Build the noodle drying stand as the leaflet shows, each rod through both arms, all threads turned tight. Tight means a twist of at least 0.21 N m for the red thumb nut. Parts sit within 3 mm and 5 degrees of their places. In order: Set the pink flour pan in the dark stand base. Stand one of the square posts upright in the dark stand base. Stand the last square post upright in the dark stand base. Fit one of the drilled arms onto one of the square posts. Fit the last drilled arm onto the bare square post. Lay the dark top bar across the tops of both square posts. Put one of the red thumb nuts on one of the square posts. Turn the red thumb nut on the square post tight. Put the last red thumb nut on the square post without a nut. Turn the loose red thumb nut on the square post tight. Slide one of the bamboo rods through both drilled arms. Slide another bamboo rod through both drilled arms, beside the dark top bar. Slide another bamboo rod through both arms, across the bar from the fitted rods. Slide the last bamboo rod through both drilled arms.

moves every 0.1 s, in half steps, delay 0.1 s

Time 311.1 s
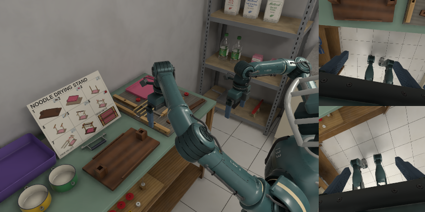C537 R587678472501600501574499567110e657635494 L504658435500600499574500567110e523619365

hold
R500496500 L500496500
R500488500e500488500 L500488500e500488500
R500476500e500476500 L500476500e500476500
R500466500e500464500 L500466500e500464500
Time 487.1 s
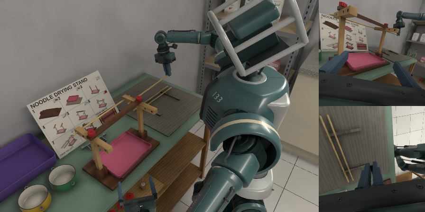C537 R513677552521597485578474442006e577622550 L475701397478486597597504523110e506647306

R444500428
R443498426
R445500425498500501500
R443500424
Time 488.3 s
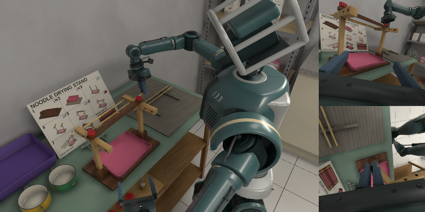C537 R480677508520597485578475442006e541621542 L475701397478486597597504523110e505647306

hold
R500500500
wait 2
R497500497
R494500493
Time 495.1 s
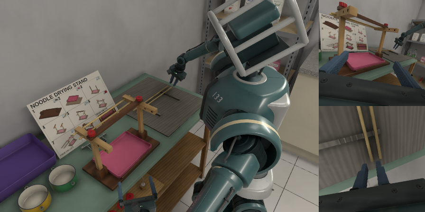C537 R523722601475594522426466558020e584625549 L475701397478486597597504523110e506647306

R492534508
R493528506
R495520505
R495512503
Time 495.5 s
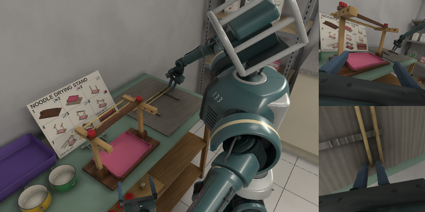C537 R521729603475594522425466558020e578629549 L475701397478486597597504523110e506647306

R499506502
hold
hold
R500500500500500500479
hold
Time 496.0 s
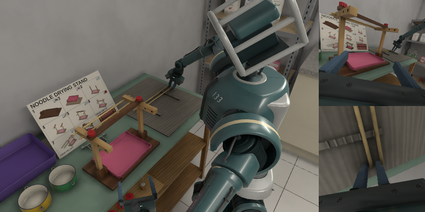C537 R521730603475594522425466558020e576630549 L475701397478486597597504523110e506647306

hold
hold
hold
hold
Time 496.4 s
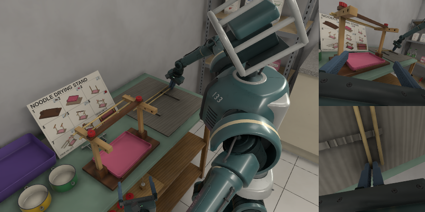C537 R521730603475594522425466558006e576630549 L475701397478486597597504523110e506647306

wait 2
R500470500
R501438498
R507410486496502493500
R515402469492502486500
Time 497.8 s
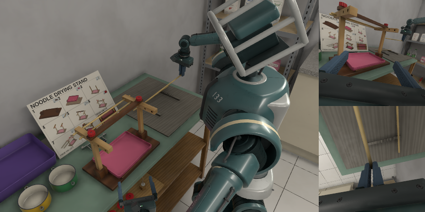C537 R537688574498600506421495561006e605617544 L475701397478486597597504523110e506647306

R533446413491496496500
R521456424
R501474440
R489490457
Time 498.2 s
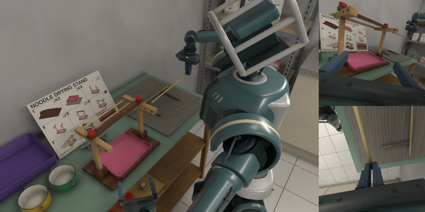C537 R543677557500600501420499559006e615614538 L475701397478486597597504523110e506647306

R488500476
hold
R499500498
hold
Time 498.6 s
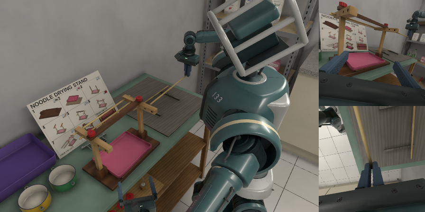C537 R541677553500600501419500559006e614614539 L475701397478486597597504523110e506647306

hold
R497500497
R494500493
R491500490
R491500490
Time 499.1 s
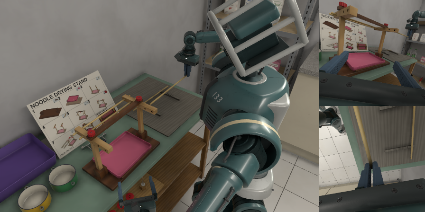C537 R540677552500600500420500559006e614614539 L475701397478486597597504523110e506647306

R493500489
R494500491
R494500491
R494500491
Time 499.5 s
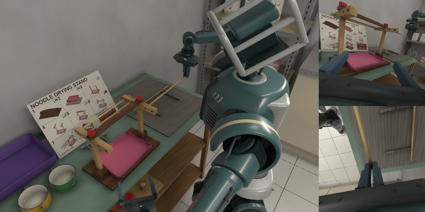C537 R539677550500600500419500559006e613614540 L475701397478486597597504523110e506647306

R493500489
R491500490
R494500493
hold
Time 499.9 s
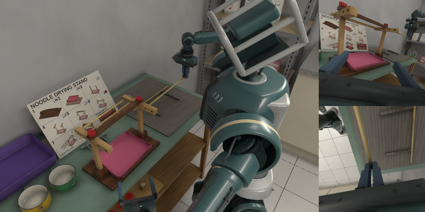C537 R537677548500600500419500559006e612614540 L475701397478486597597504523110e506647306

hold
R487500483
R472502464
R459502447
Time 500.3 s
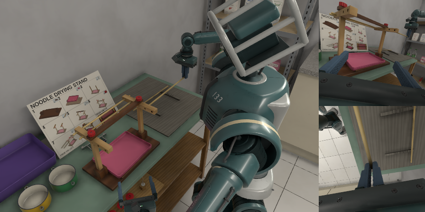C537 R536677547500600500420500559006e611614541 L475701397478486597597504523110e506647306

R453500438
R447500431
R446500427
R443500424
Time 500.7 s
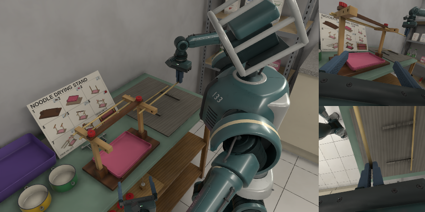C537 R526677534500600501420500559006e601617545 L475701397478486597597504523110e506647306

R443500424
R443500424
R443498426
R443498426498500501500e402522503
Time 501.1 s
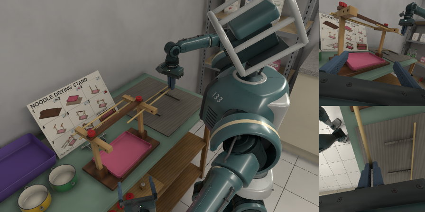C537 R515677518500600501420500559006e583622549 L475701397478486597597504523110e506647306

R444500428e404518496
R446500429e404512490
R452500436
R462500448
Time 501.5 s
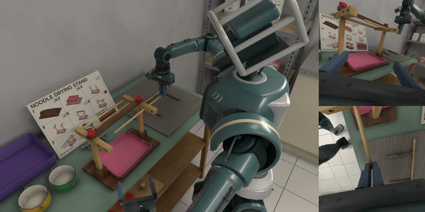C537 R503677502500600500420500559006e562626549 L475701397478486597597504523110e506647306

R471500462
R484500479
hold
hold
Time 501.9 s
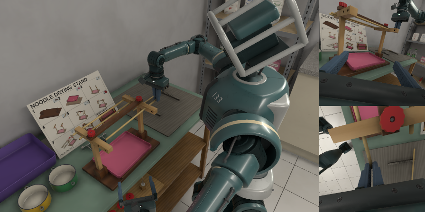C537 R497677494500600500419500559006e551627546 L475701397478486597597504523110e506647306

hold
R499500498
R497500495
R494500491
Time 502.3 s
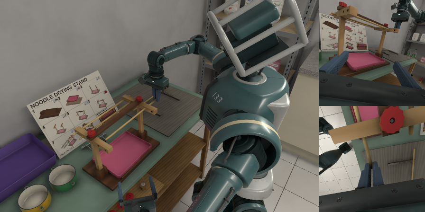C537 R497677494500600500420500559006e551627546 L475701397478486597597504523110e506647306

R491500490
R491500490
R494500491
R494500491
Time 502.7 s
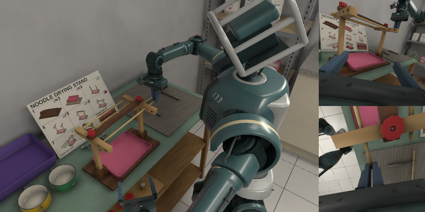C537 R495677492500600500419500559006e548628545 L475701397478486597597504523110e506647306

R493500489
R493500489
R494500493
hold
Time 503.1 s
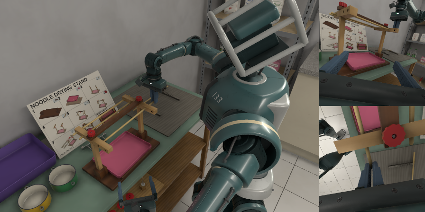C537 R494677490500600500420500559006e546628544 L475701397478486597597504523110e506647306

hold
R493500489
R484500479
R481500474
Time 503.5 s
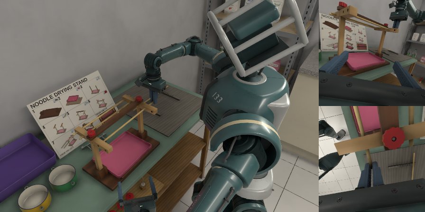C537 R493677489500600500419500559006e545628543 L475701397478486597597504523110e506647306

R481500476
R485500481
R490500486
hold
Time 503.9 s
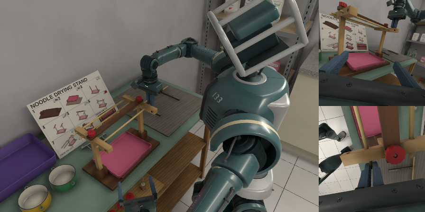C537 R489677484500600500420500559006e539629540 L475701397478486597597504523110e506647306

hold
hold
R500500500500500500514
hold
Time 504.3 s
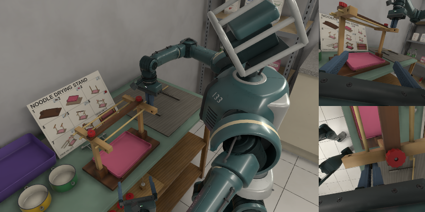C537 R489677483500600500420500559006e538629540 L475701397478486597597504523110e506647306

hold
hold
hold
hold
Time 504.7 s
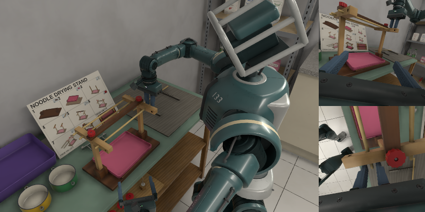C537 R489677483500600500420500559020e538629540 L475701397478486597597504523110e506647306

R513484519
R528470542
R532472566
R526488582
